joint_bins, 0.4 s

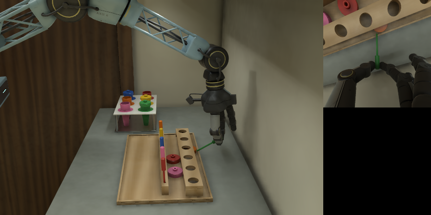R joints 26 61 22 63 -24 54 -59, 926 -238 85, 11 -3 -99, 55 83 3, 7, tips 0 -16 175, 30 95 176, 0 14 178, -30 95 176. Torso joints 568. Camera 508 -1234 570, 20 92 -33, 98 -22 -2

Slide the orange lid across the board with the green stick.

129 134 132 120 133 140 124 0 128 128 128 128 128 128 128 128 128 128 128 128 128
